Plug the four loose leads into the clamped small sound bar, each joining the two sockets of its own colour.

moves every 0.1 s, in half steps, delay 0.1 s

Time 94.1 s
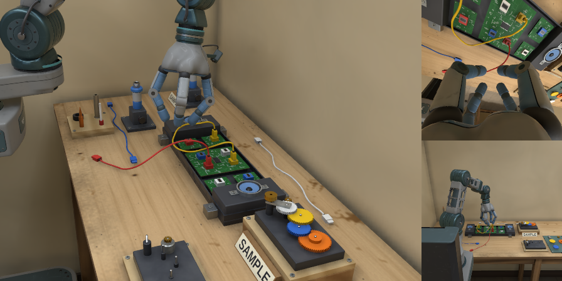C526 R482613496492597477522480405038t500472657i529500657m500528657r472500658e428512521

R406502514506404504500
R406502516506404504500
R410502516504408504500e382490516
R426508516504424504500e409498528
R443516515502442504500e446500542
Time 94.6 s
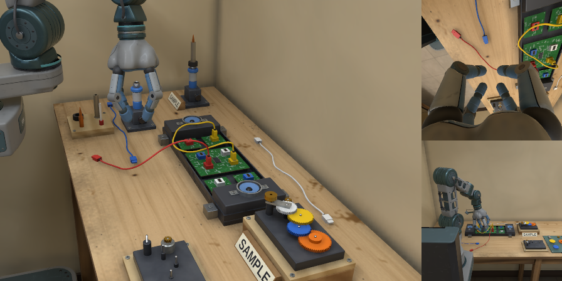C526 R460613500508598481585483450038t500472657i529500657m500528657r472500658e399508525

R453520512502452504500e470500552
R455524512502452504500e482498551
R451544512502450504500e501500534
R447570512501446506500e517502513
R453578510501452506500e529508492
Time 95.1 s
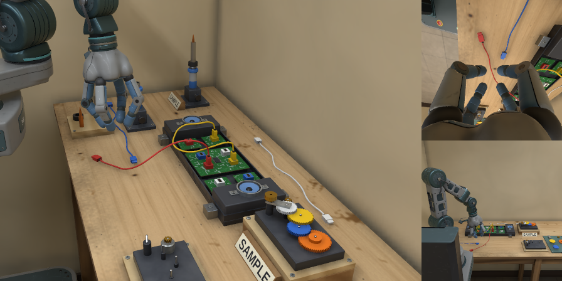C526 R449622503512598487598486488038t500472657i529500657m500528657r472500658e394508535

R465568507502466504500
R482542504500480502500
R492518501
hold
hold
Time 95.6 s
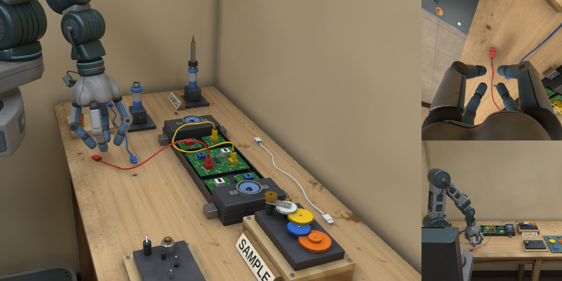C526 R443634505512599490599489510038t500472657i529500657m500528657r472500658e400510532

hold
hold
R494516503500502500500
R489530507
R487538511500502500500e517518489
R489538509e517522489
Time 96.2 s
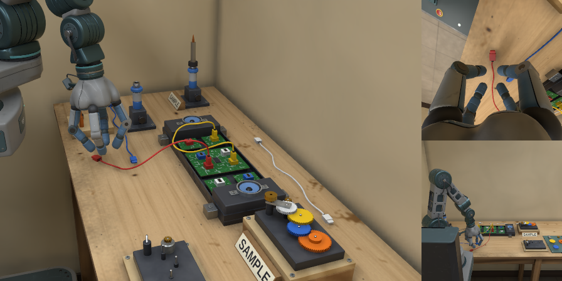C526 R442638506512599490599489509038t500472657i529500657m500528657r472500658e403511531

R492536505e515522489
R498530502e513520491
R500518500e506512495
hold
R500502500
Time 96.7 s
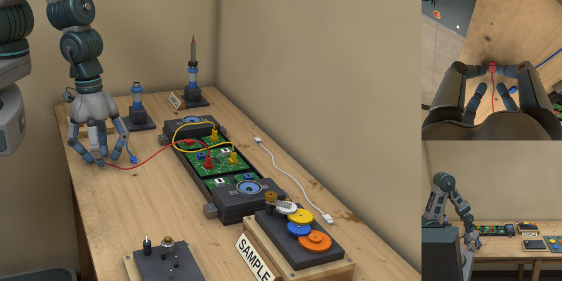C526 R440645507512599490599489509037t500472657i529500657m500528657r472500658e406515529

hold
Ri500500501
Rt500504500i496500500m500496500r505500500
R500504500
Rt500504500i496500500m500495500r505500500e498506500
Rt500504500i496500500m500495500r505500500
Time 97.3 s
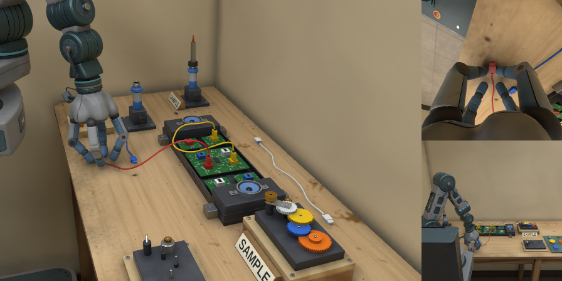C526 R440645507512599490599489509030t500476657i525500657m500525657r476500658e405516529

Rt500504501i497500501m500496500
R502504498i497500501m500497500e492506501
Rt500500499i499500500m500498499r503500499
Rt500500498i498500498m500497498r504500498
R502500498t500503499i495500498m500495499r505500498
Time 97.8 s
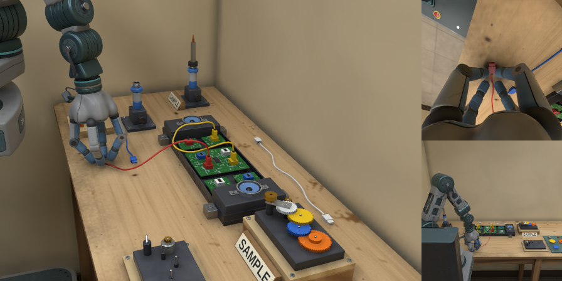C526 R440645507512599490599489509023t500478657i522500657m500520656r481500657e404517529

R500492498i496500499
R506476503500506500500
R515456507500516500500
R537440513500534500500
R560432523500558500500
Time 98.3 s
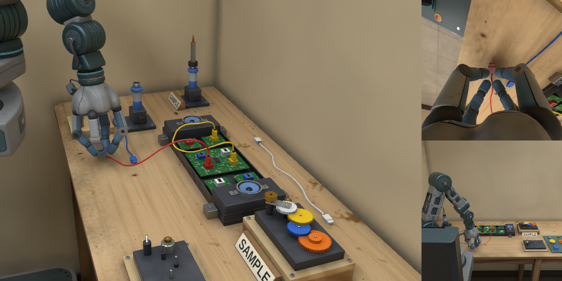C526 R443639508511599489599489500017t500480657i522500657m500516656r484500656e401514532

R582446531500578500500
R593472538500590500500
R599492543500596500500
R601500543500598500500
R589502540500588500500
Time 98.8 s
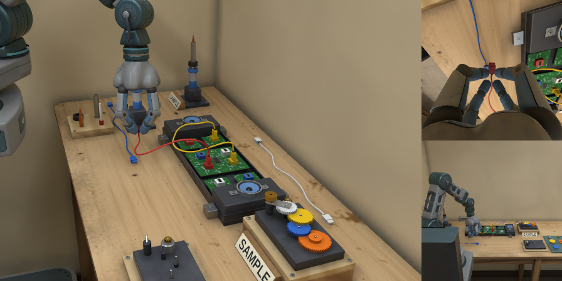C526 R464629517500599484573489433017t500480657i522500657m500516656r485500656e410516538

R572502532500572498500
R546500522500548498500
R519500510500522498500
R504500502
hold
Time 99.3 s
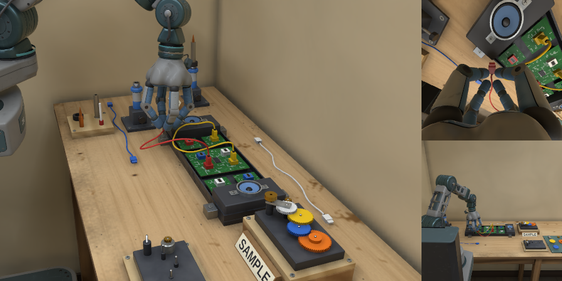C526 R477630523493599485536489407017t500480657i522500657m500516656r485500656e425523540

hold
R503506508
R508512519502500498500
R508518521
R507520515502500498500e508514505
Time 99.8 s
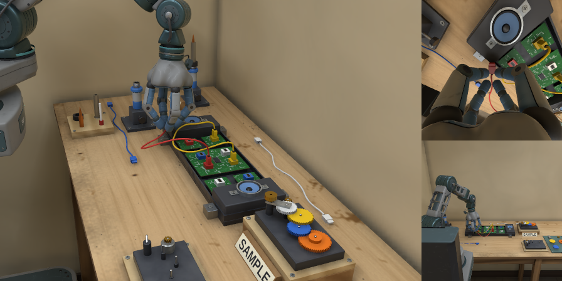C526 R478631525494599486536489407017t500480657i522500657m500516656r485500656e425523540

R503522506506500499500e504514496
R500522500510500495500
R498518496512500495500
R498516498512500495500
hold
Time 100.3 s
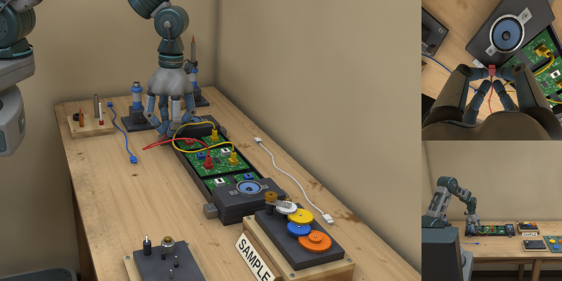C526 R479636527497600493536495407017t500480657i521500657m500516656r485500656e426525539

R498506498
R500506500
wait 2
R500508500502500500500
R498512498
hold
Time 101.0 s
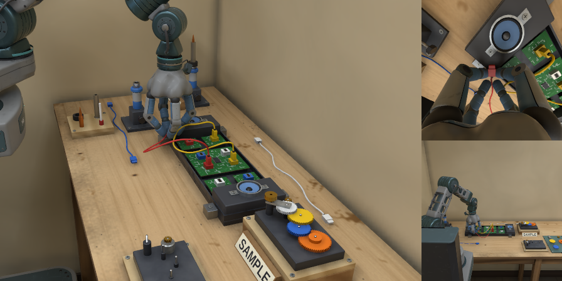C526 R479637527499600496536497407017t500480657i521500657m500516656r485500656e426525537

R500506500500498500500
R500498500
R498488498498500502500
R495476494487500507500t500502499i497500499r501500500
R495470488473500512500
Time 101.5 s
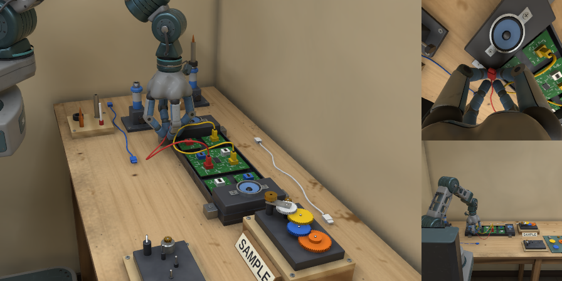C526 R479636526498600496536497407016t500481657i520500656m500516656r485500656e425525537

R494478481458500519500i499500500
R492490477450500522500t500499500i501500500m500501500r500500501
R492504479452500520500i501500501r499500501
R491514485460500517500t500499501
R493512491475500510500
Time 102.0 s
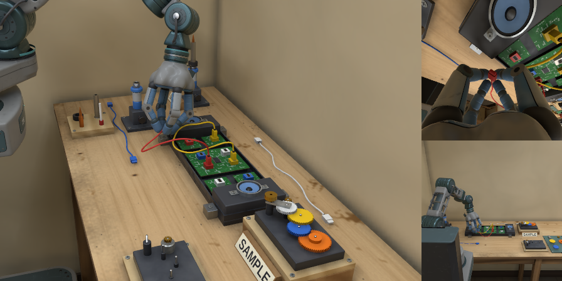C526 R477632521484592464539472412016t500482656i519500656m500517656r485500656e432530548

R498506496t500501500i498500500m500499500r501500500
Ri499500500
hold
Rm500501500
R492500497502492500500i501500500r499500500
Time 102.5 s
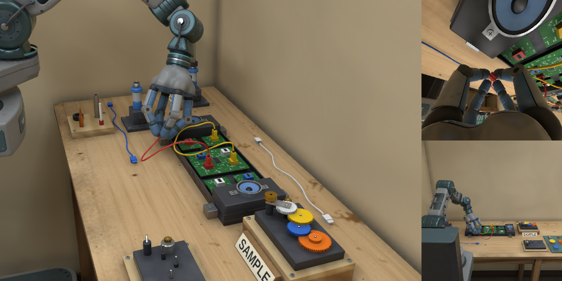C526 R476634519480587454540465415015t500482657i518500657m500516656r485500657e436534551

R477500492508478499500
R459500484512462497500
R446500479516448495500
R440504477516440497500
R438506477514436499500
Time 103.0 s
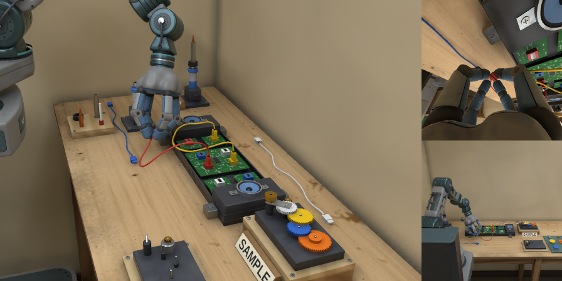C526 R467634516495591459563471428016t500482657i519500657m500517656r484500657e420523547

R438508479510436501500t500499501m500502501r497500501
R438510479508436503500
R440512479506436503500e440480475
R440512479504436502500e434484474
R439512483504438502500r499500500e436492472
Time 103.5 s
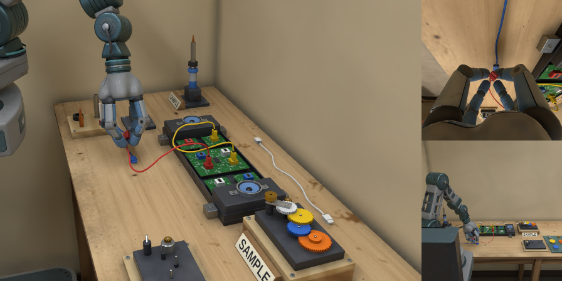C526 R454637511514594468592476468019t500481658i519500657m500519657r482500657e406516541

R445514483504442504500e442496471
R457522484504454504500e465506469
R473534490502470502500e490518473
R486532495500484502500e504518482
hold
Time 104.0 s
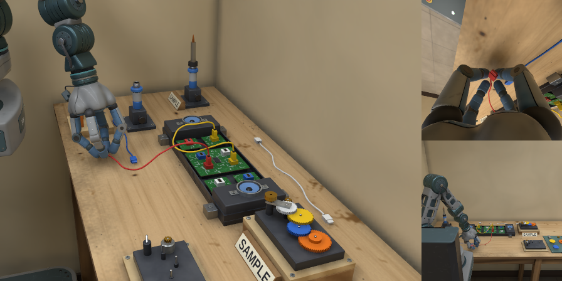C526 R441643508524595480597478512019t500481658i519500657m500519657r481500657e396517533

R498504498500500500500
R500500500
R500500500
hold
Rt500497500i504500501m500503500r497500500
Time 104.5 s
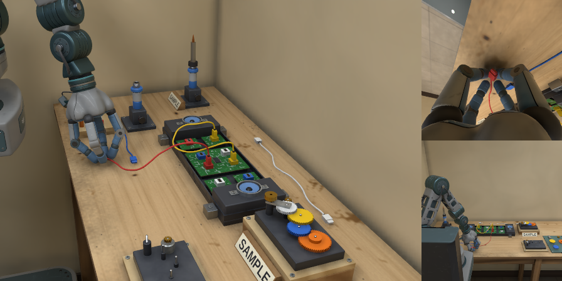C526 R441644508524595480597478513019t500481658i519500657m500519657r481500657e396518533

Rt500491500i509500501m500509500r491500500
Rt500488500i512500501m500512501r488500501
Rt500490500m500510500r490500500
Rt500492500i508500500
Rt500494500i507500500m500503500
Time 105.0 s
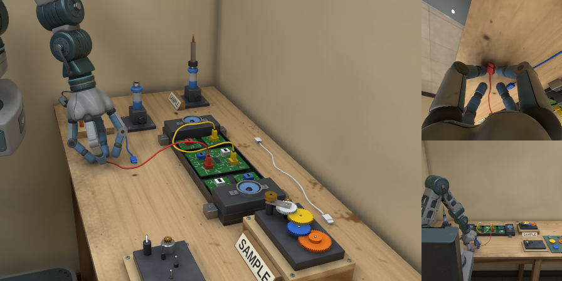C526 R441644508524595480597478513041t500471657i528500657m500530657r470500658e396518533

Rt500495500i506500500
Rt500496501i505500501r499500500
Ri502500501m500499500r501500500
Rt500503499i494500498m500493497r507500497
Rt500507498i488500496m500487495r513500495
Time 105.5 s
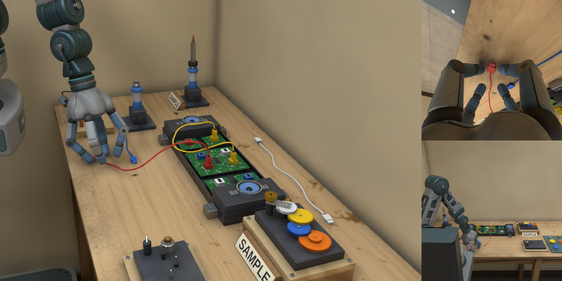C526 R441644508524595480597478513045t500467657i532500657m500531657r469500657e396517533

Rt500509497i485500495m500485494r514500494
Rt500507498m500490496r510500496
Rt500495503i509500504m500511504r489500504
R500496500
R500488498
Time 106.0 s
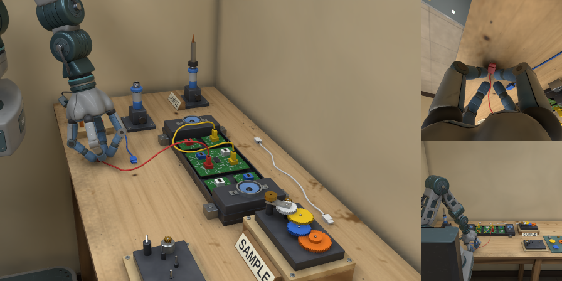C526 R441644508524595480597478513032t500472656i523500655m500523654r477500654e396518533

R504474496505500506500
R506464495511500513500t500499500
R511458493513500517500
R509460493513500517500
R506472495509500511500
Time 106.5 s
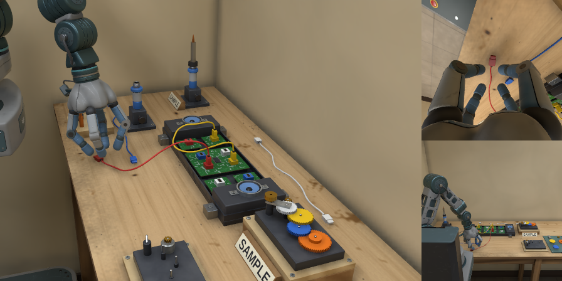C526 R442637507517598486598485512045t500468658i531500658m500532657r468500657e393515533

R502490498
hold
hold
hold
R496524500500512500500t500502499i497500499m500498499r502500499
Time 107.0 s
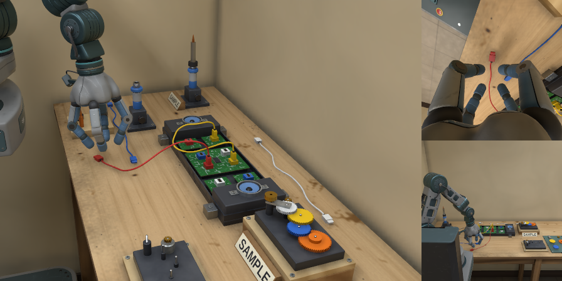C526 R442634506512599490599489511045t500468658i531500658m500532657r468500657e393514533

R492546499500522500500t500505498i492500497m500493498r507500498
R494554499500520500500t500502499i498500499m500498499r502500499
R496546500500512500500t500504499i494500498m500494498r506500498
R496528500500506500500t500507498i490500496m500490496r510500496
R498510500t500508497i488500495m500488495r512500495
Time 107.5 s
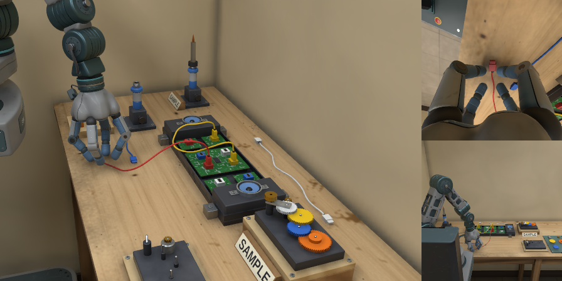C526 R441645506510599489599489498032t500474656i524500655m500525655r475500655e401518530

Rt500498502i505500503m500504503r496500503
Rm500508504
hold
R500502500t500503501i498500502m500499502r501500502
R500506500r504500500
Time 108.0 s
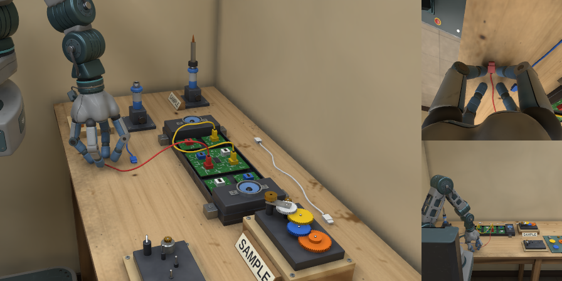C526 R441645506511599489599489498035t500474657i526500657m500527657r473500658e401518530

R500508500t500504500m500496500r505500500
R502508498t500504500i496500500m500495500r505500500
Rt500503499i496500498m500495498r505500498
hold
Rt500502499i496500498m500496498r503500498
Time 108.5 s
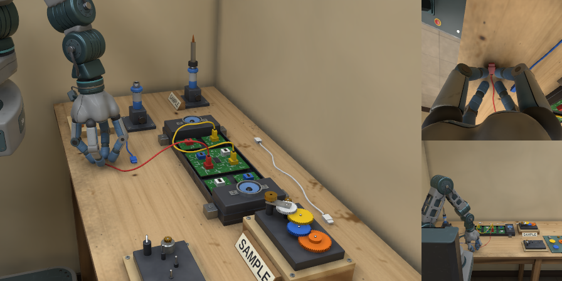C526 R441645507510599489599490498022t500479657i521500656m500520656r481500656e402518530

Ri496500499
R502502498
R502496498
R500486498
R500476500
R500476500
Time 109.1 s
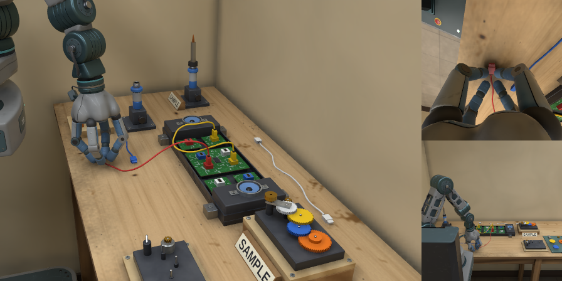C526 R441643506511599489599489498020t500478657i521500657m500518655r481500656e400517531

Ri497500499
Rt500503499
hold
hold
R508478503500508500500
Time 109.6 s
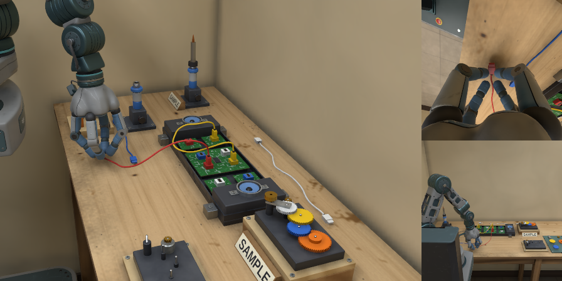C526 R441641506511599489599489498020t500479657i521500657m500518655r481500656e399516531

R521456510500520500500
R548444520500542500500
R572448530500564500500
R589468538500580500500
R597490542500588500500
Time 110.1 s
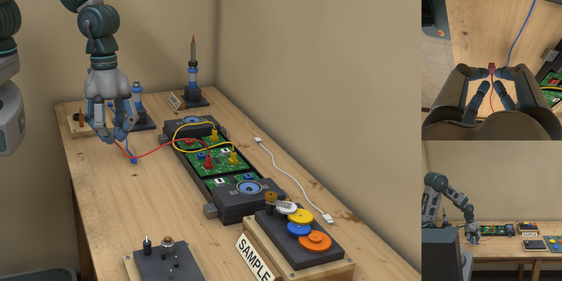C526 R452630511506599485592489463020t500479657i521500657m500518655r481500656e402515537

R599500545500590500500e585542517
R595502544500588500500
R577502541500574498500
R560502527500554498500
R533500515500530498500
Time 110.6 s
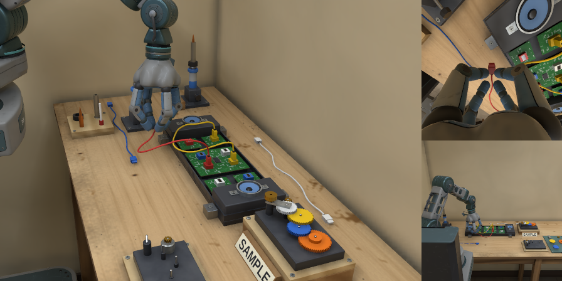C526 R473630521495599485548489413020t500479657i521500657m500518655r481500656e419523540

hold
hold
hold
hold
R505504510
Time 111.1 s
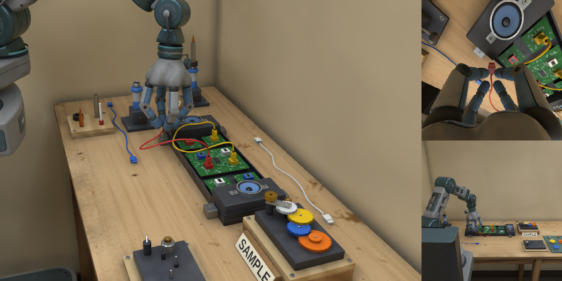C526 R477630523493599485536489407020t500479657i521500657m500518655r481500656e423525541

R508510519502500498500
R510518521
R507522515502500498500
R501524506506500499500
R500522500510500497500
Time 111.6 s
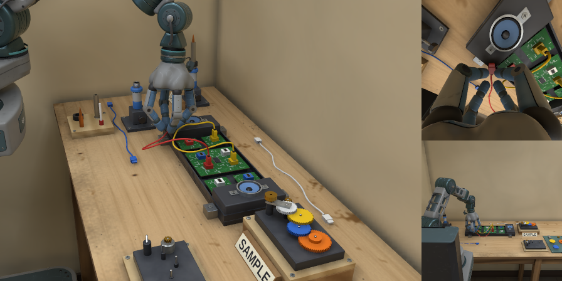C526 R479634527494599487536490407020t500479657i521500657m500518655r481500656e424527542

R498518496512500495500
R498516496512500495500
R498510496
hold
R500506498500500500500
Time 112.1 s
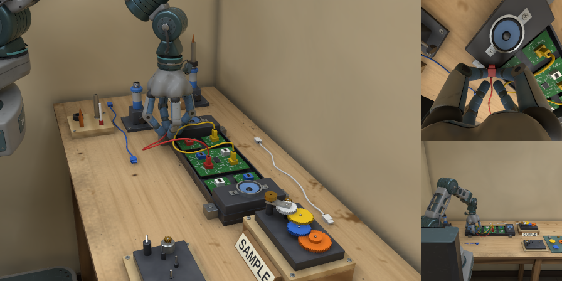C526 R479636527498600495536496407020t500479657i521500657m500518655r481500656e424527538

hold
hold
R498506500500500500500
R498506498502500500500
hold
hold
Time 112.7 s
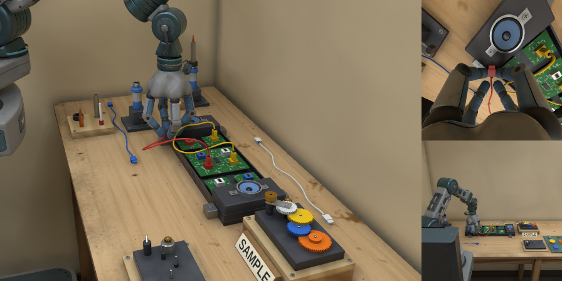C526 R479637526499600497536497407020t500479657i521500657m500518655r481500656e424527537

R500500500500500500500
R498494498498500500500
R497482492488500505500
R495472488473500512500
R493478483458500519500
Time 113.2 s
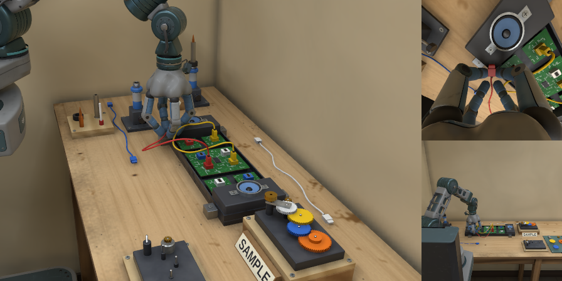C526 R478634525496600491536493407020t500479657i521500657m500518655r481500656e424526540

R490490479448500524500
R490504479452500522500
R491514485460500517500
R495512492477500510500
hold
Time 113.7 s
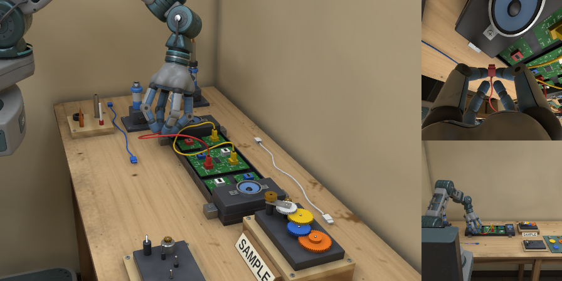C526 R476634520481588457539466414020t500479657i521500657m500518655r481500655e434535552

R500500498
R500500498498500500500
hold
hold
R503506508502500498500
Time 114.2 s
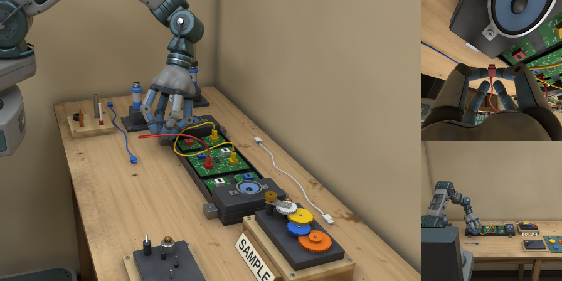C526 R476634519480587454540465415020t500479657i521500657m500518655r481500655e435535552

R507512515504500498500
R507510517
R507506515504500500500
R503500508508500497500
R502498502513500493500
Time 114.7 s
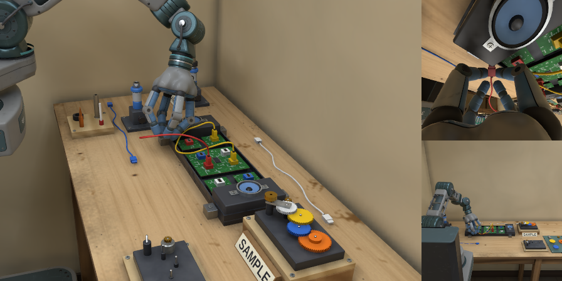C526 R477636522480588457539467414020t500479657i521500657m500518655r481500655e435536552

R500498502515498493500
R502498502515498493500
R502498502517500493500
R500498502517500493500e474488480
R500498502517500493500
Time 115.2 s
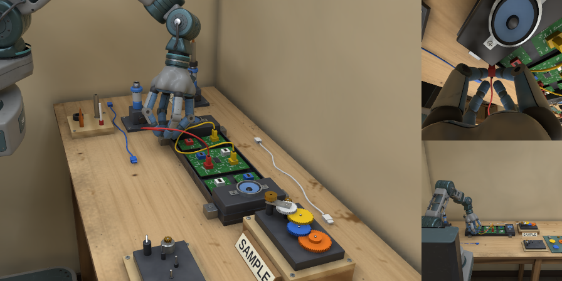C526 R477635523486594469537476411020t500479657i521500657m500518655r481500655e430532547

R500498500517500493500
R500498498517500493500
R500498498515500493500
R500498500515500493500
R498498500515500493500
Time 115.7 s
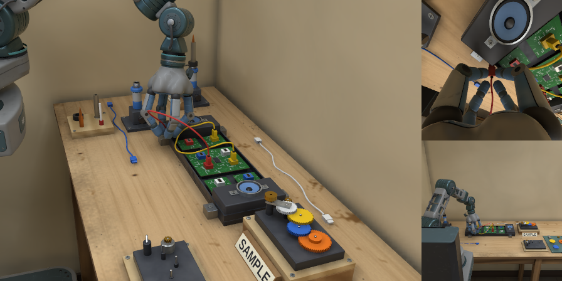C526 R477635523492598482537486408020t500479657i521500657m500518655r481500655e425529542

R500498496517500493500
R500498498517500493500
R500500498517500493500
R500500500515500493500
R500500500515500493500
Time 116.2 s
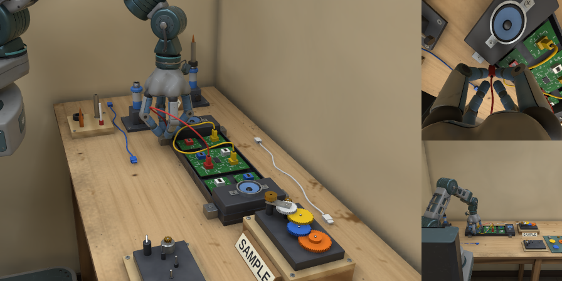C526 R478635523497600494536495407020t500479657i521500657m500518655r481500655e423526537

R500500500515500493500
R500500500517500493500
R500500500517500493500
R500500500515500493500
R500500500514500495500
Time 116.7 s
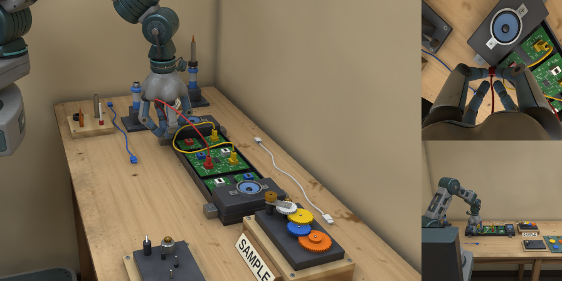C526 R478635524504600509536507407020t500479657i521500657m500518655r481500655e420525531

R498498496506500499500
R497496490496500502500
R497486494483500507500
R498474498475500510500
R502478500481500508500
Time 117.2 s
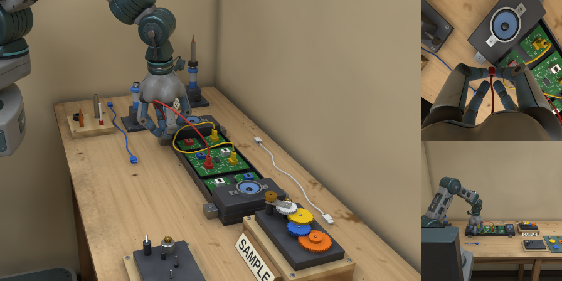C526 R477634523503600508536506407020t500479657i521500657m500518655r481500656e420524531

hold
hold
R500500500
hold
R500500500498502500500i495500498r502500500
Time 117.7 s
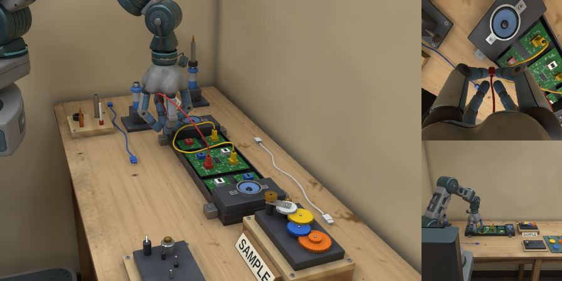C526 R477631522500600500536500407020t500479657i522500657m500518655r481500655e420524534

R504498500496512502500t500504499i492500497m500497499r504500499
R512494501492528503500t500505498m500496498
R520492498487546507500
R528494496483560511500t500506497i490500495m500496498r504500498
R532498499481568514500t500507497i488500494m500496498r505500497
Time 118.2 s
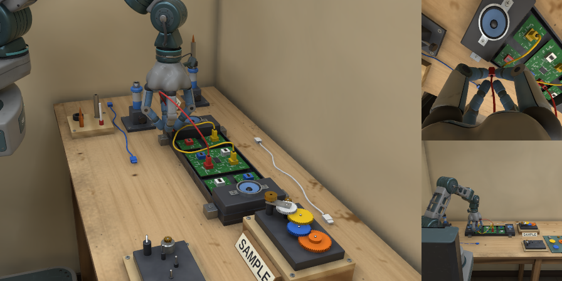C526 R480630522495600494513494401016t500480657i521500657m500514654r485500655e425526537

R534500499483570515500t500508497i486500494m500495498r506500497
R530498499487560515500t500509496i485500493m500494497r506500497e560542505
R524498498491546511500t500510496i484500492m500493497r507500497
R514500501495528508500t500510495i483500491m500493496r507500496
Rm500494497
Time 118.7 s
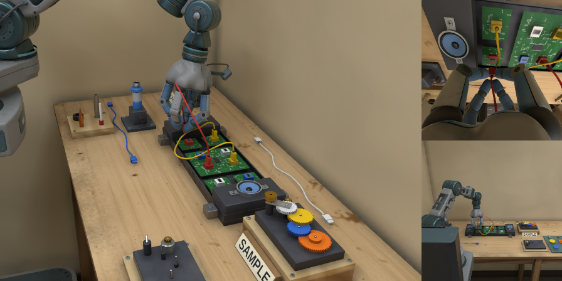C526 R487629522479597488466482408011t500480657i520500657m500511652r489500652e437534538

Rt500507497i487500494m500499499r502500499
Rt500503499i493500497m500504502r496500502
R500500498
hold
hold
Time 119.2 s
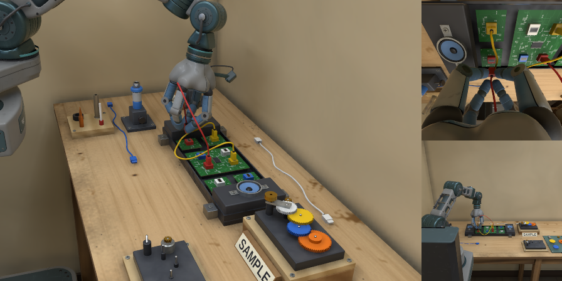C526 R487629522477597489462480410015t500479657i521500657m500513654r487500654e439535538

hold
R500500498
hold
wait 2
R506512503501502506500t500506497i491500496m500498499r502500499
R512524503503502512500t500507497i490500496m500497499r503500499
